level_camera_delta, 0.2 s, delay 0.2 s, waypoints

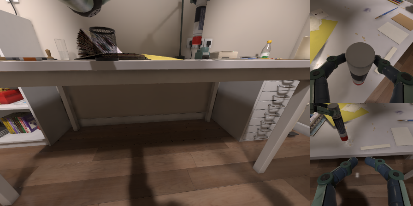R 248 -209 247, -9 50 86, 99 0 11, 7, tips 0 -9 97, 0 9 97. L 151 -174 431, 56 50 66, 76 0 -65, 28, tips 0 18 96, 0 -21 96. Head 39 23. Camera 756, 0 39 92, 100 0 0

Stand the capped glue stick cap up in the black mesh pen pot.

R500500500500500500499t500501500i500500501 L480453502501501499485t500474487i500537479
